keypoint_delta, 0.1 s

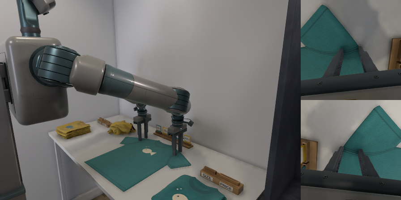R 150 564 1063, 0 100 -1, -70 0 -71, 46. L -63 563 1273, 0 100 0, 70 0 71, 46. Base. Camera 582, 0 22 98, 100 2 0

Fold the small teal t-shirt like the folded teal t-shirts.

R500504500 L500504500 B500500500
